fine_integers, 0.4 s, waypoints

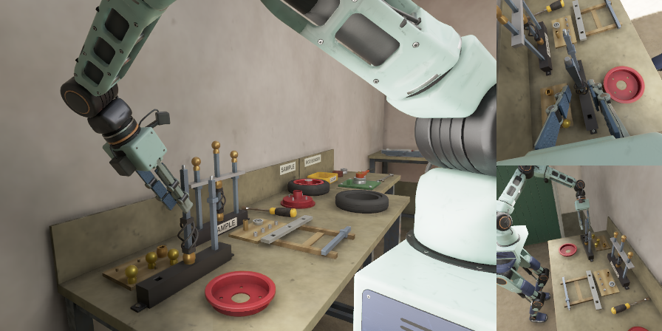R 547 121 192, 11 -57 -81, -98 -21 2, 40. Base. Camera -63 459 369, 73 -67 -15, -68 -74 -3
54685,12073,19152,20722,-16708,6483,4001,0,0,0

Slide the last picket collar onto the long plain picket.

59503,14787,20472,22212,-15192,6983,4602,-21,21,-4
